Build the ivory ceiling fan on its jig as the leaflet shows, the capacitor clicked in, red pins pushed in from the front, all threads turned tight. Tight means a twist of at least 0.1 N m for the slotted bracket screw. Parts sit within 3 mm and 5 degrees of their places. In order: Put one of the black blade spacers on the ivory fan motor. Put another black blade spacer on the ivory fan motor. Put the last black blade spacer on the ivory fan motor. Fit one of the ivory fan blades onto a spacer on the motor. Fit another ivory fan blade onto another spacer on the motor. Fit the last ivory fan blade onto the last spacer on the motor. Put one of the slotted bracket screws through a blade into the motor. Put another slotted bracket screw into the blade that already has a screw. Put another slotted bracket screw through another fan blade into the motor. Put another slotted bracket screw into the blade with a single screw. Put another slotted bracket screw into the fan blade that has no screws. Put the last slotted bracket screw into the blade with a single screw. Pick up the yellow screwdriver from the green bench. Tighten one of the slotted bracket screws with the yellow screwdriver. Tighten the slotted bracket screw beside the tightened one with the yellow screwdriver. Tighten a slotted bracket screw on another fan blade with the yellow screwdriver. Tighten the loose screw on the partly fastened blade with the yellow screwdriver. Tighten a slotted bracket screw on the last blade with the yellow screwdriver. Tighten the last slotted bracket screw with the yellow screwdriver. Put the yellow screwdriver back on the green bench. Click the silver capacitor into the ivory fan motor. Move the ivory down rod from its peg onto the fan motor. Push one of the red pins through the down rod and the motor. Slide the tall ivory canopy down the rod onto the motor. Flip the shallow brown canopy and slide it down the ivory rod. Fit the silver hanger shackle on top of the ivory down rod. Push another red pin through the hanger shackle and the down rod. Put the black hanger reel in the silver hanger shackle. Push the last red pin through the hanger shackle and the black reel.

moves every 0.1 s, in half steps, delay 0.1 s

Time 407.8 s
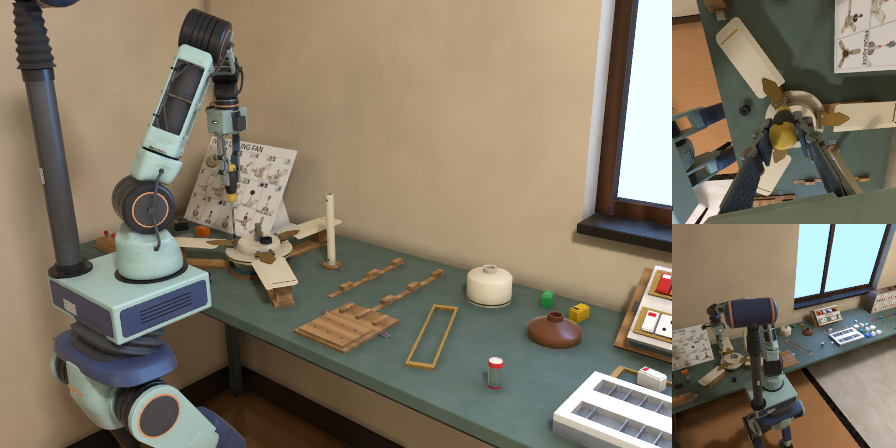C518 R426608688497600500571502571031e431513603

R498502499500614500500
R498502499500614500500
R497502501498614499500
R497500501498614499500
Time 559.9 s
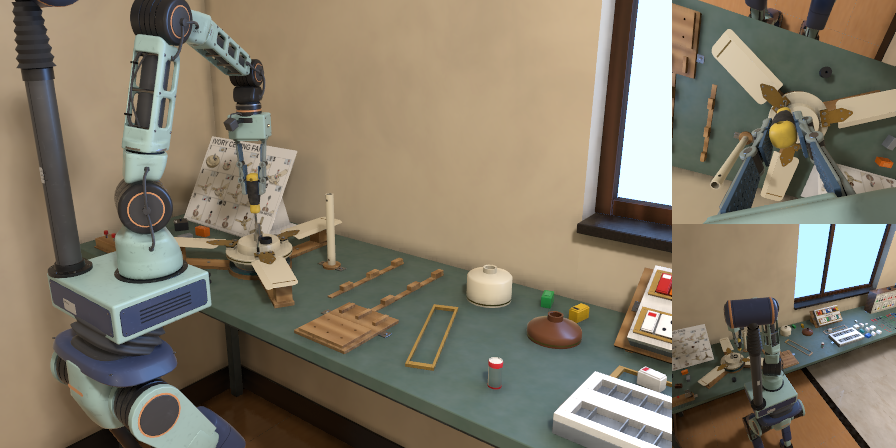C518 R445608662500600496402500518031e417505588

R502496501
R502492501501492498500
R500492500501454498500
R497496501500412500500e498500492
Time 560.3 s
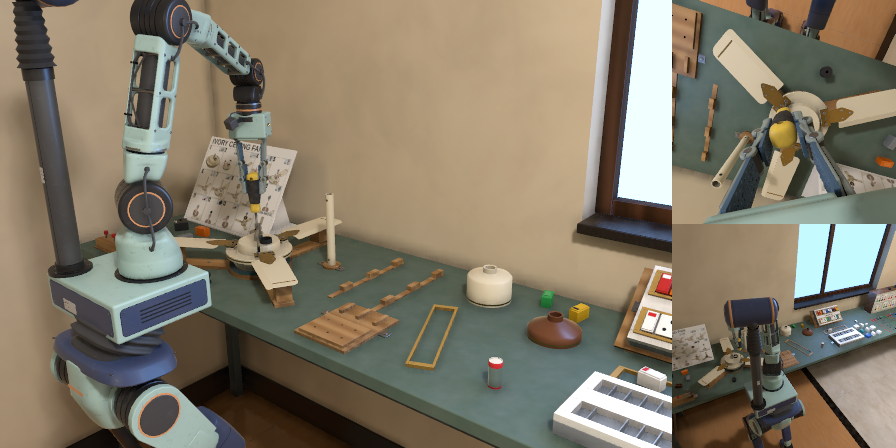C518 R446607662501600496401501511031e416505588

R496500499498394499500
R498500499498390499500
R498498499500390500500
R498500499500390500500
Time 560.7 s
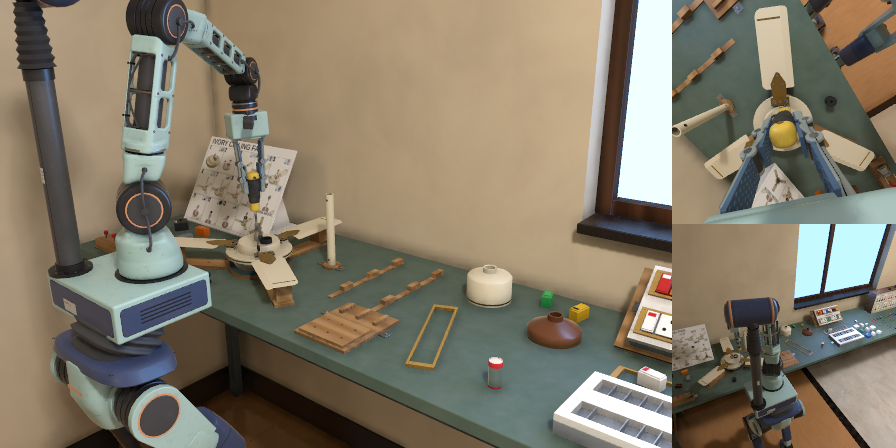C518 R445607662504600497417502445031e415505586

R499500497498388499500
R498500499498390499500
R499498497498390499500
R499500497500388500500
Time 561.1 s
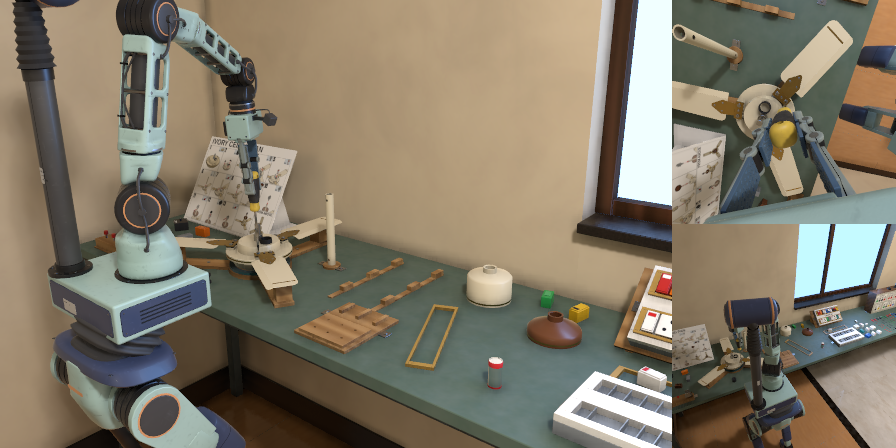C518 R445607662506600502496502400031e410504584

R501500498500388500500
R501500498498388499500
R502500497498388499500
R501500498498388499500e508500495
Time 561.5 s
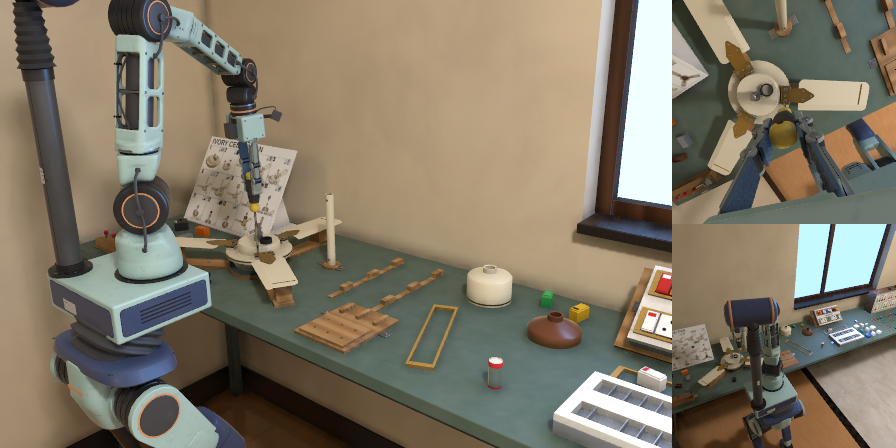C518 R445607661503600506572502431031e408504583

R503498499500390500500
R504498501500390500500
R502500501500388500500
R502500501498388499500e537504495
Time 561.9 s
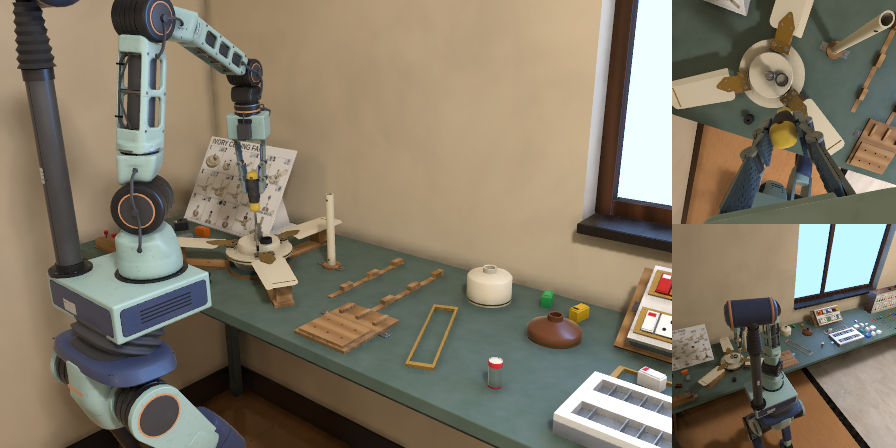C518 R446607661499600507600501508031e412504583

R502500501500390500500
R504500501500388500500
R502500501500390500500e553510492
R501500503501390498500
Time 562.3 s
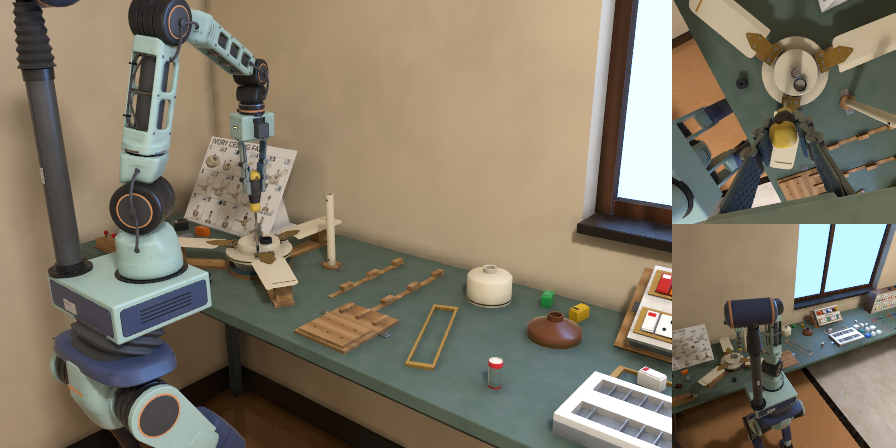C518 R446607661495600504568501573031e420505582

R501500503501390498500
R501498503500390500500e570524491
R501500503500390500500
R501500503500390500500
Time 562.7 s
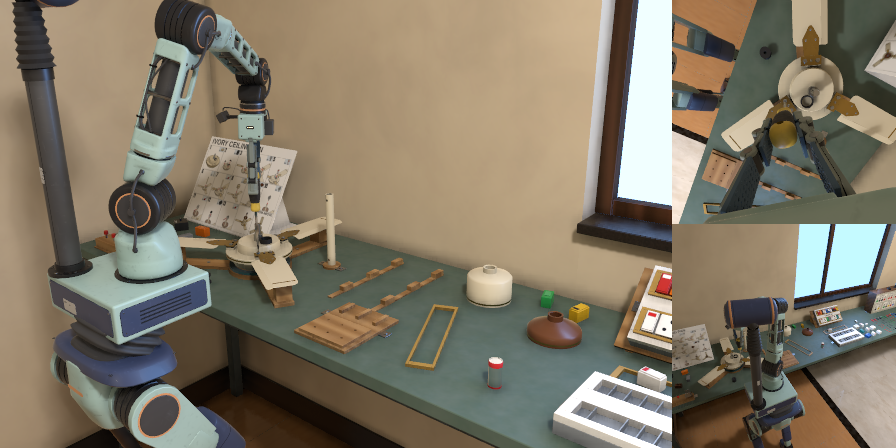C518 R446607662495600499481500598031e437511580

R498500503500390500500
R497500501500390500500
R497500501500390500500
R497500501500396500500
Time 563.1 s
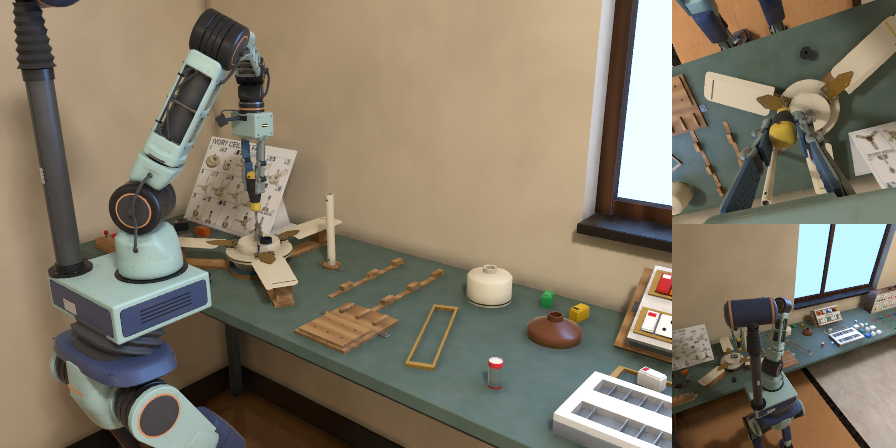C518 R446607662498600496414500551031e451518579

R499504502500436500500
R500508500
R498506499500498500500
hold
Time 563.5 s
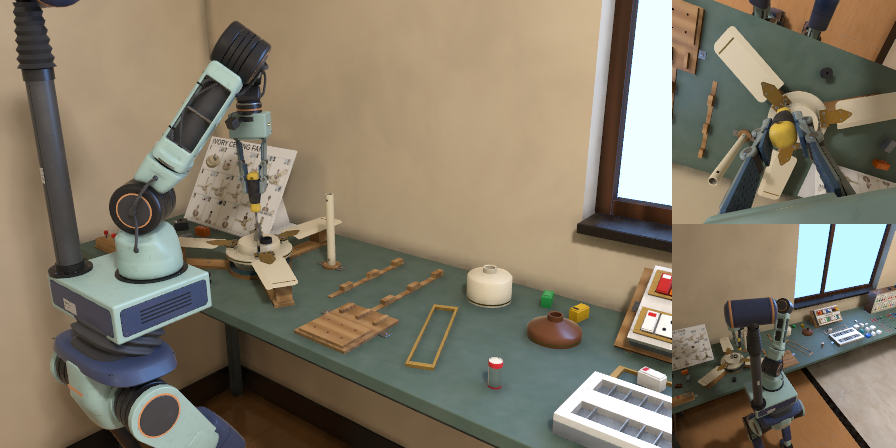C518 R446608662500600496401500514031e456521580

hold
R498500499e506504499
R498494496e509506497
Re507504497
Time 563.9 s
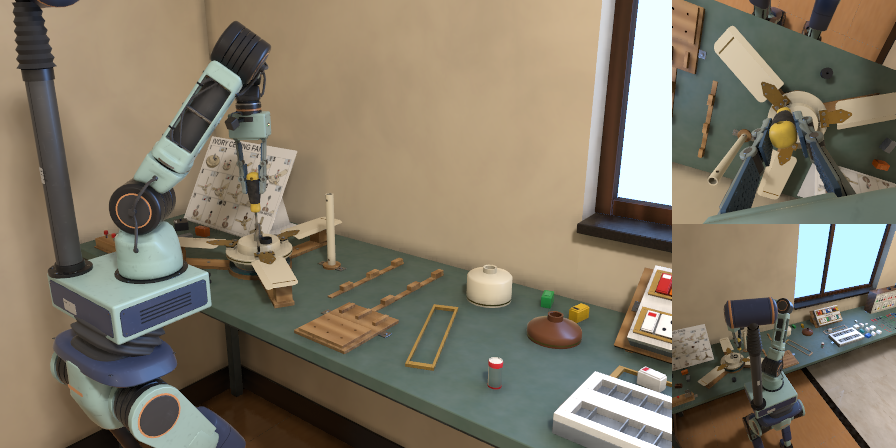C518 R446608662500600496401501514031e456521579

hold
R500504500e508508503
R500508500e515512503
R498506499e511510502
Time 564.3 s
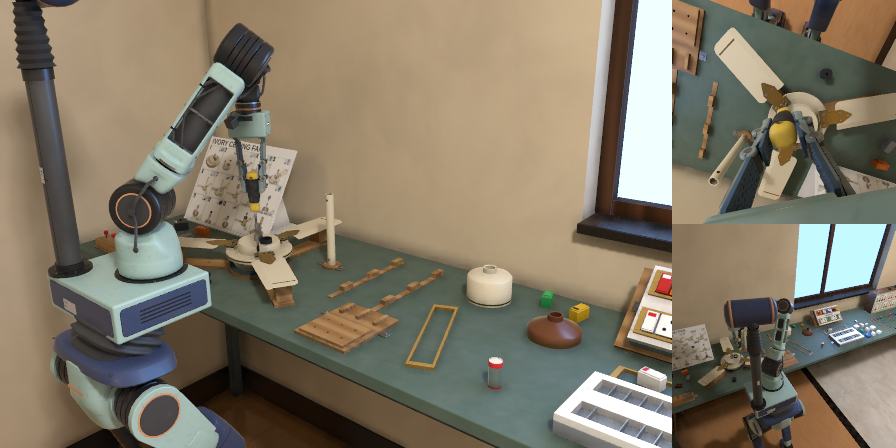C518 R445608662500600495401500514031e459523579

hold
R500500500
hold
R500500500500506500500
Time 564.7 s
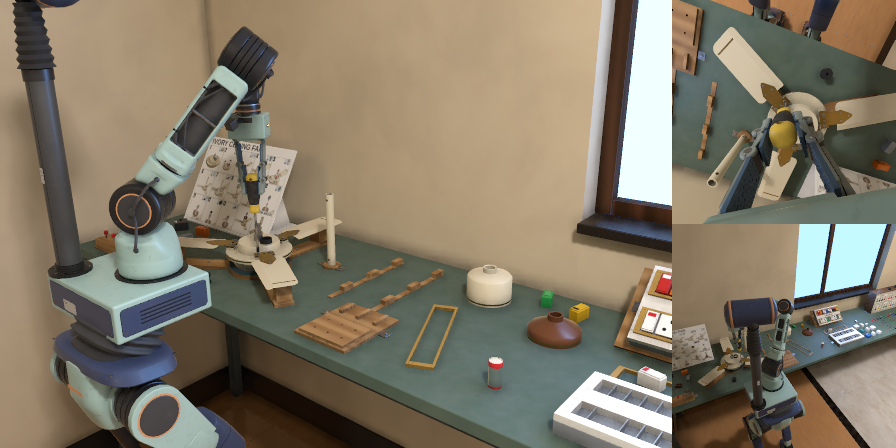C518 R445608662500600496401500514031e459524579

R500500500500546500500
R503502499500588500500
R503502499499606502500
R503502499500610500500
